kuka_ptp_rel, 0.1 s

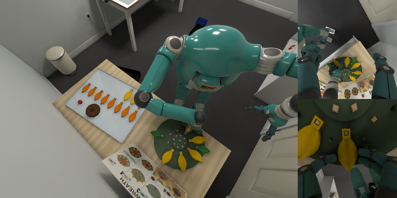R joints 96 40 -87 112 -99 75 31, 373 -26 796, -5 2 -100, -46 -89 0, 48, tips 0 -33 130, 12 31 131, -12 32 132. L joints 120 86 -75 128 -64 93 90, 359 223 1059, 0 1 -100, 93 36 0, 126, tips 0 75 145, 12 -74 147, -12 -74 147. Torso joints 438. Base. Camera 640 -198 1711, -40 -14 -90, -24 97 -5

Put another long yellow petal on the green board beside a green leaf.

R: PTP_REL {A1 1.18, A2 0.94, A3 0.16, A4 1.32, A5 0.75, A6 0.56, A7 0.54}
R: GRIP(49.0)
L: PTP_REL {A1 0.06, A2 -0.05, A3 0.02, A4 -0.03, A5 0.03, A6 0.04, A7 0.04}
